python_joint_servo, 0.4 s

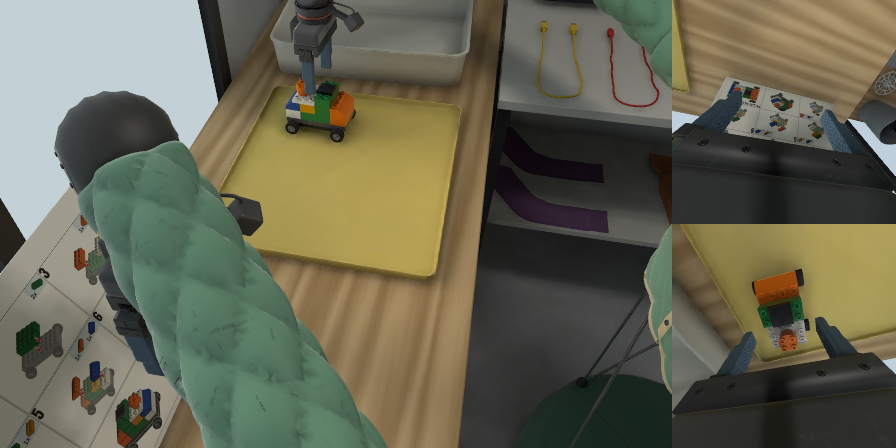R joints 114 55 -109 99 -77 89 -132, 791 -364 128, 0 0 -100, 12 99 0, 84. L joints 119 51 -99 96 109 -101 45, 774 321 288, 0 0 -100, 0 100 0, 110. Torso joints 452. Camera 539 631 780, 15 -67 -73, -98 -20 -3
right.servo_j([1.984, 0.964, -1.900, 1.729, -1.347, 1.549, -2.295])
right.gripper.move(0.084)
left.servo_j([2.070, 0.895, -1.728, 1.674, 1.899, -1.768, 0.787])
left.gripper.move(0.110)
torso.move(0.452)

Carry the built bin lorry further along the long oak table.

right.servo_j([1.942, 0.970, -1.904, 1.738, -1.376, 1.514, -2.317])
